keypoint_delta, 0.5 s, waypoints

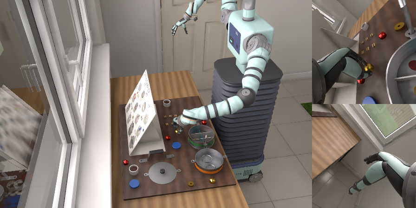R 138 896 2015, 0 100 0, -99 0 -14, 81, tips 13 -10 103, 18 89 104, 3 90 105. L 71 1104 1202, -9 100 1, 53 5 -85, 11, tips 13 -23 104, 13 -56 105, 5 -37 59. Base. Camera 1954, -3 61 80, 100 4 0

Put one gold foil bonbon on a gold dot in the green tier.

R501500500499500500499499500 L542449483496499508498500481t501497499i500504499m500500500 B500500500
